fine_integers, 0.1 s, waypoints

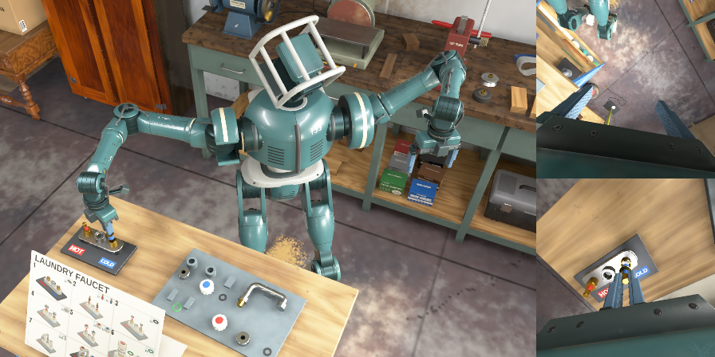R 206 -611 120, -1 0 -100, 82 58 -1, 11. L 310 354 325, 0 0 -100, 0 100 0, 110. Base. Camera 1277 -284 1384, -68 12 -72, 17 98 -1
20615,-61052,12034,-14408,-27832,77,1075,31009,35392,32462,-20,31408,-7,11000,0,0,0

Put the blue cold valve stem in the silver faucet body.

20659,-61000,10945,-14521,-27797,111,0,31005,35394,32458,-14,31408,-9,11000,29,54,4
